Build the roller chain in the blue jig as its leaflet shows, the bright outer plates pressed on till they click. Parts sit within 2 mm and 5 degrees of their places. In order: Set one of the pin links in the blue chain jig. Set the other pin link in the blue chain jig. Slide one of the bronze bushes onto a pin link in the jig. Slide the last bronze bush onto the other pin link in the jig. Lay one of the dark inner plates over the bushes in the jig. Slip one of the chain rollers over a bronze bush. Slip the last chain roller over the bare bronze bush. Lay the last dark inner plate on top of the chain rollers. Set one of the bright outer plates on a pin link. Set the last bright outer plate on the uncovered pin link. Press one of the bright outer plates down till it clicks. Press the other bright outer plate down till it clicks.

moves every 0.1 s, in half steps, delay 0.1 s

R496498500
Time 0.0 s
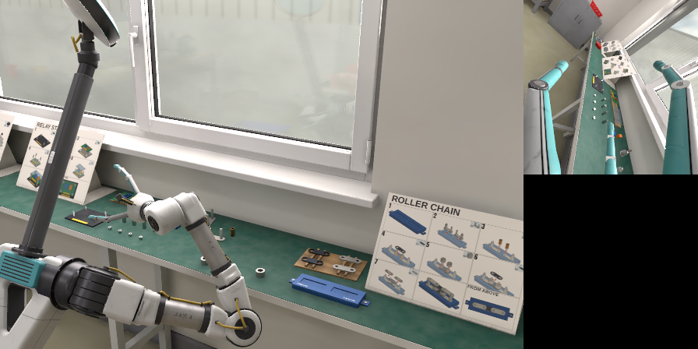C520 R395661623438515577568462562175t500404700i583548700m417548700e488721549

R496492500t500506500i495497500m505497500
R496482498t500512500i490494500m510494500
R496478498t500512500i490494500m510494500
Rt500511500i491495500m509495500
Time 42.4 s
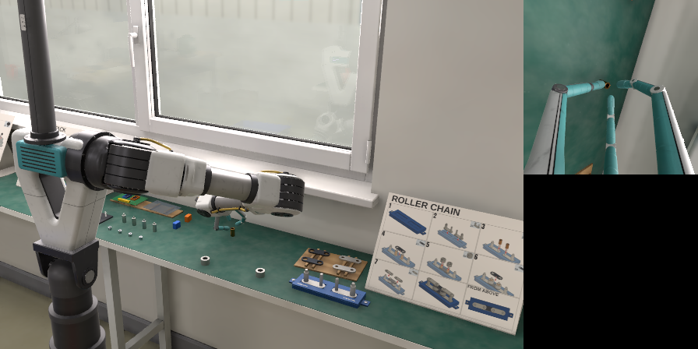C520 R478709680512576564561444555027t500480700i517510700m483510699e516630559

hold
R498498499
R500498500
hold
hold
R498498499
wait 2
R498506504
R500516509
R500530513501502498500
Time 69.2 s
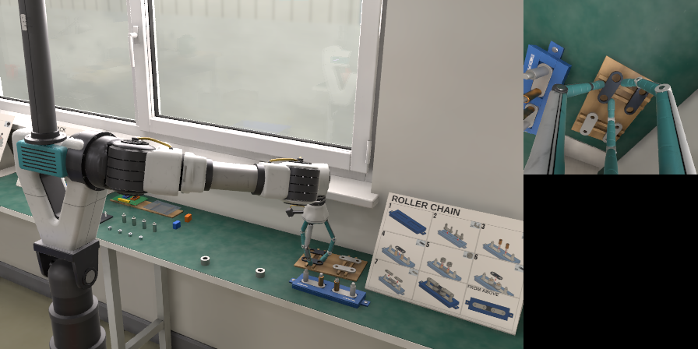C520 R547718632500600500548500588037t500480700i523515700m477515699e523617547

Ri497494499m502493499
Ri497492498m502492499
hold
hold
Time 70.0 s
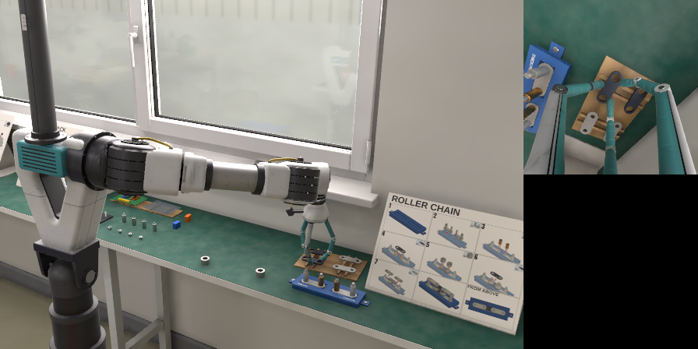C520 R547717632500600500548500588036t500479700i522513699m476513699e523616546

R509424453506502496500e513464435
R512430423507504495500
R518448395507504495500
R520464382506504496500
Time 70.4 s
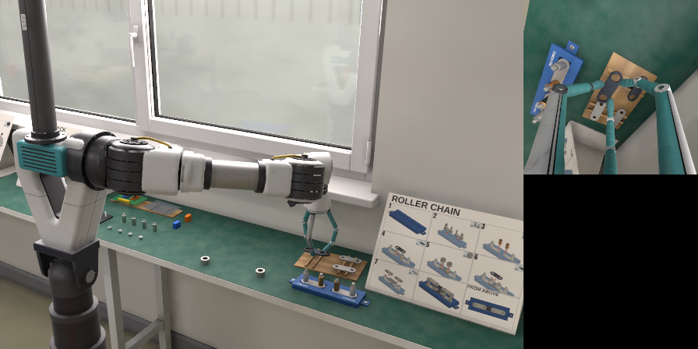C520 R549706626502600503549496587036t500479700i522513699m476513699e525611536

R524476379508502497500
R524486379508502497500
R521498389506502496500
R516510407504504497500
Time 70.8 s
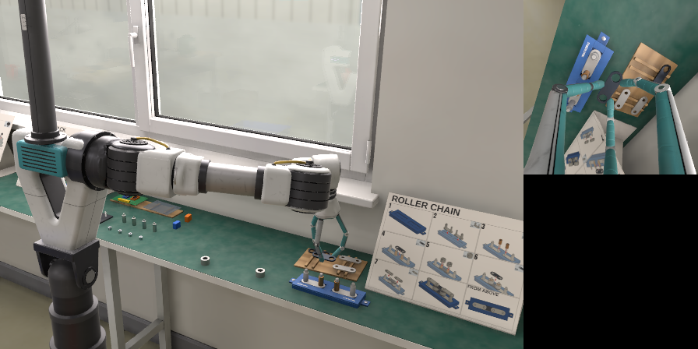C520 R553701606505600508550491586036t500479700i522513699m476513699e525607514

R510518442504502497500
R505524469
R499518488
hold
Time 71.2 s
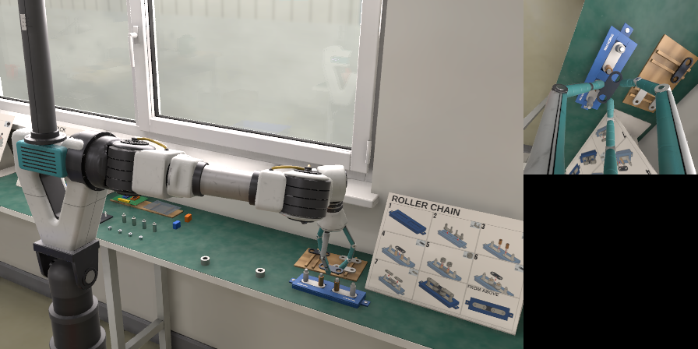C520 R556704594506599511551488585036t500479700i522513699m476513699e522606503

hold
hold
hold
R495498497
R494500495
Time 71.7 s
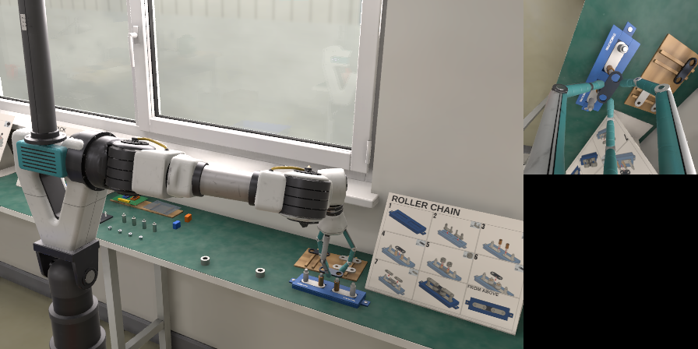C520 R556705594506599511551488585036t500479700i522513699m476513699e522606502

R491502491
R489504490
R491504491499500502500
R492506494
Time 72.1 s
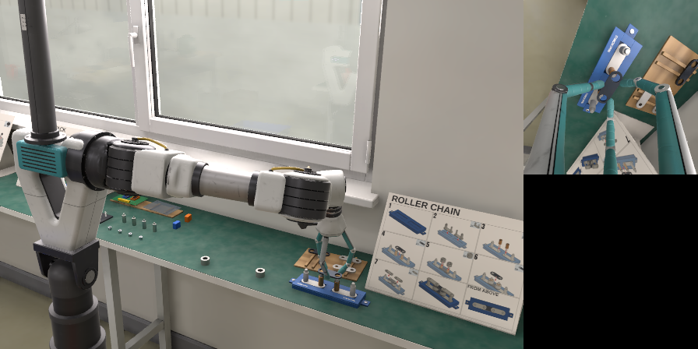C520 R555706593506599511551488585036t500479700i522513699m476513699e522606501

R496508495
R496508498
R496508498
R498506499
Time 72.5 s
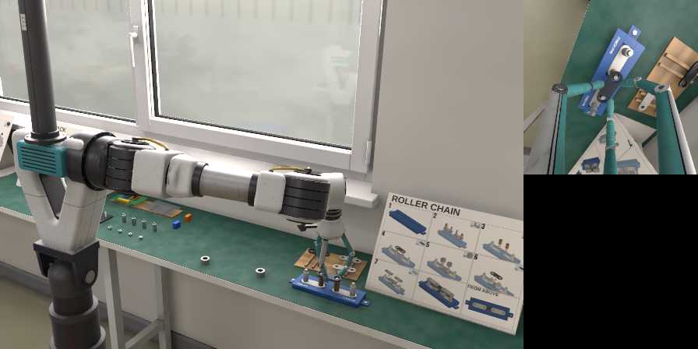C520 R555708592505599510551488585036t500479700i522513699m476513699e522607502

R496506498
hold
R498502499
hold
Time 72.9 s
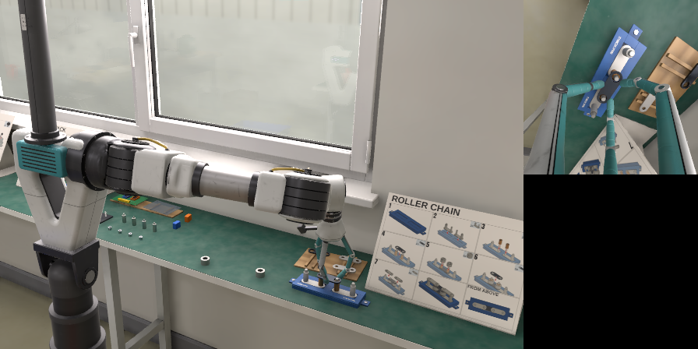C520 R555710592505599510551488585036t500479700i522513699m476513699e522607502

hold
R497498501
R495498502
hold
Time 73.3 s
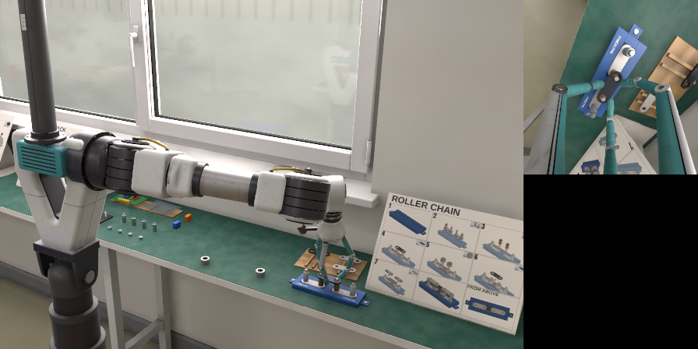C520 R555710592505599510551488585036t500479700i522513699m476513699e522607502

R494498499
R495498497
R497498496
R498500499
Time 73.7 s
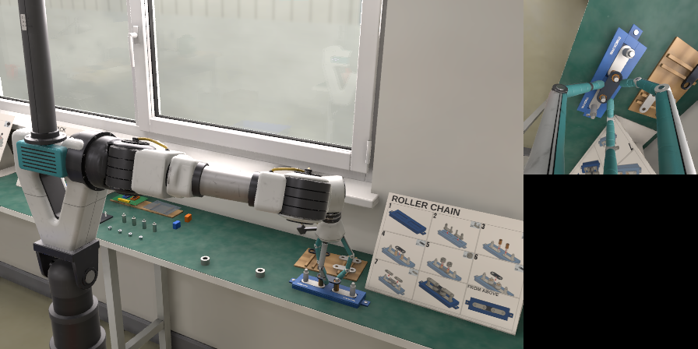C520 R555710592505599510551488585036t500479700i522513699m476513699e522607502

R498500499
hold
R498502499497500501500
R499504502494500504500
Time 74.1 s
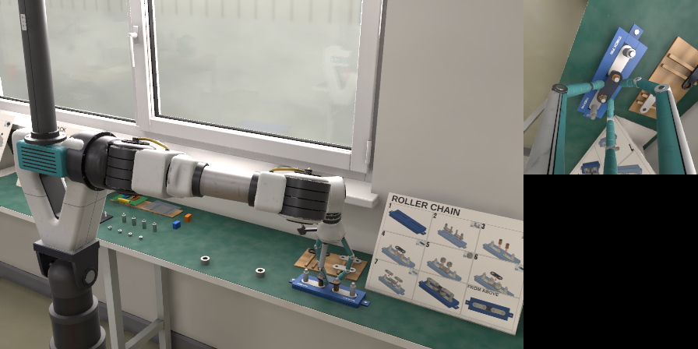C520 R555711592505599510551488585036t500479700i522513699m476512699e522607502

R499508502490500506500
R500510504487500507500
R498508504487500507500
R498508504490500506500
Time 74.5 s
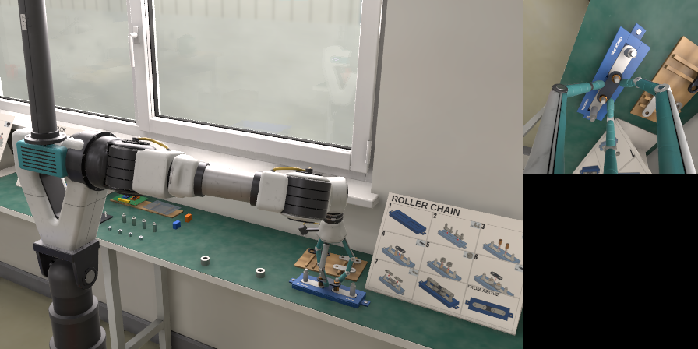C520 R555713592502600505551495586036t500479700i522513699m476512699e523608506

R497508501493500505500
R498508499
R496510498
R496510498
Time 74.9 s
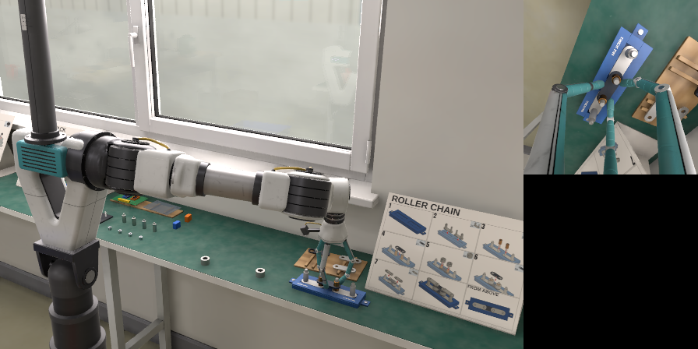C520 R555715592499600500552500586036t500479700i522513699m476513699e524610511

hold
R498502499
hold
Rt500501499i501500500m501501500
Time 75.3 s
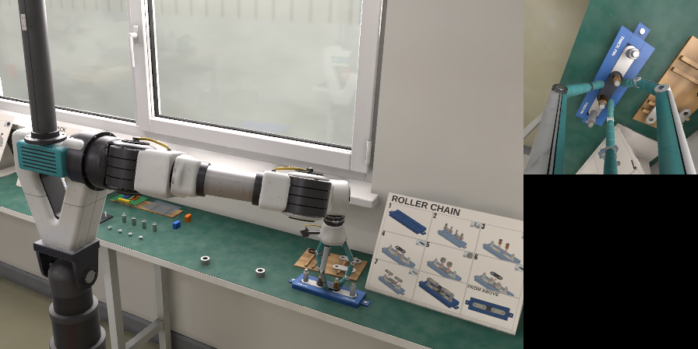C520 R555716592499600500551500586036t500479700i522513699m476513699e524610511

Rt500502499i502500501m501502501
Rt500503499
hold
Rt500501500i499499500
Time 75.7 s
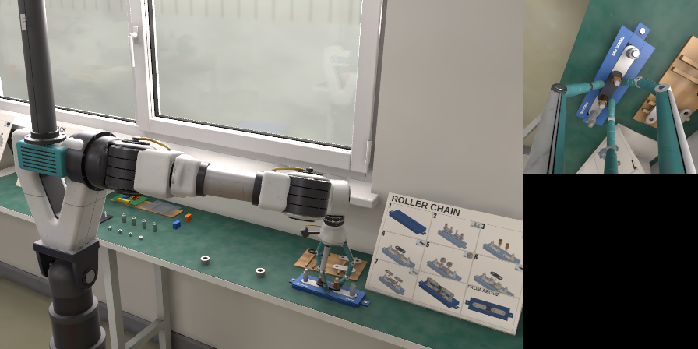C520 R555716592499600500551500586038t500479699i524514700m477515700e524610511

Rt500499500i499500499m499499499
Rt500498500i500500499m498500499
Rt500497500i502501499m497500499
Rt500497500i503501500m497501500
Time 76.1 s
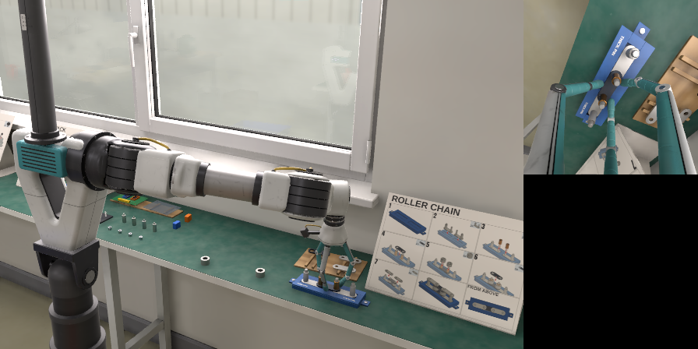C520 R555716592499600500551500586040t500477700i524514699m476514699e524610511

Rt500492500i505503500m495503500
Ri503501500m497502500
Ri501500500m499500500
R496490498t500504500i496497500m504498500
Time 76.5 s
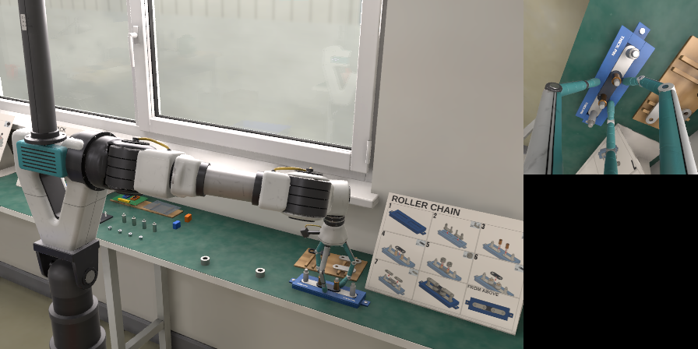C520 R555716592499600500551500586052t500469700i528517699m472517699e524610511

R496476498
R496452500i496498500m504498500
R495426502501500498500t500504499i496498499m504498499
R473420509506500492500t500512496i486492496m513492496
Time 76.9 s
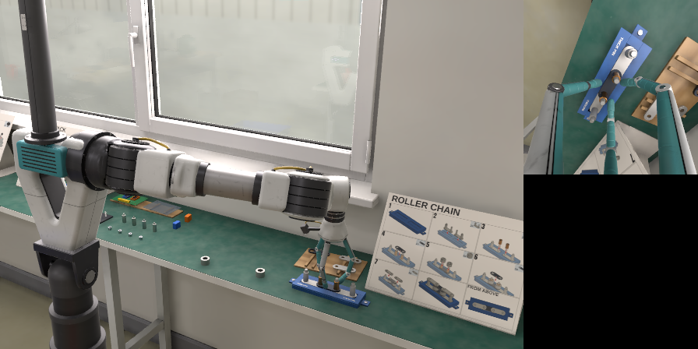C520 R555712592499600501551500586042t500474700i524514699m476514699e524609510

R434434523516500481500t500502500i498499500m502499500
R395456538523500478500t500495502i504502502m497501502
R369478550525500477500
R361492557520500483500t500497500e499504497
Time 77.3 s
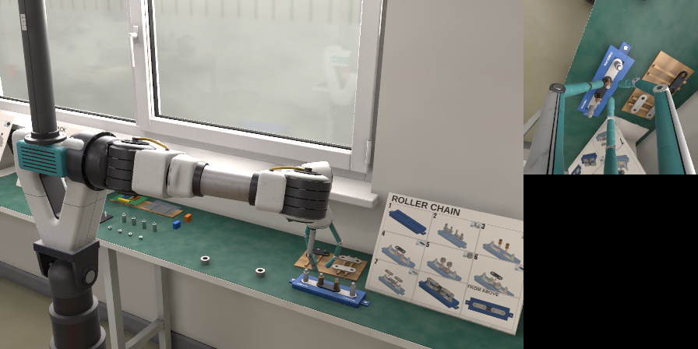C520 R545702597509599509551487585036t500475700i521512699m479512699e522607503

R362504559m499501500e508508529
R365510561502500501500
R369516563491500509500
R380528560483500516500
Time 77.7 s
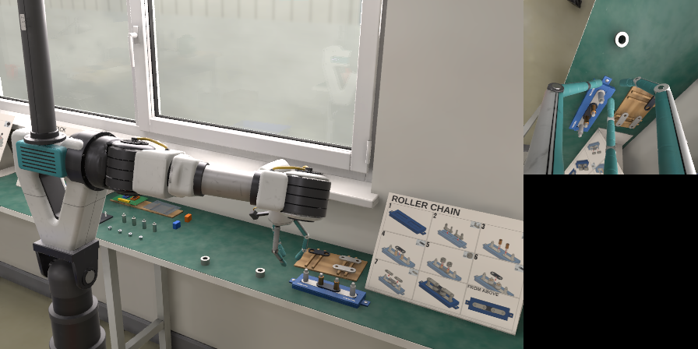C520 R522702607514598515550480584040t500474699i523513700m477513699e523608506

R394542553478500520500
R424550539478500520500
R454548524483500516500
R479534510488500510500e501508538
